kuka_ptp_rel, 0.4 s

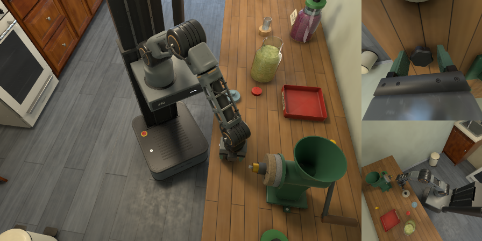R joints -11 43 91 4 46 42, 556 104 26, 0 5 -100, 56 83 4, 64. Torso joints 511. Base. Camera 836 -194 890, -51 18 -84, 41 91 -5

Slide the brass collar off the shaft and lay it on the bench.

PTP_REL {A1 5.63, A2 -2.78, A3 0.76, A4 17.00, A5 1.85, A6 -15.76}
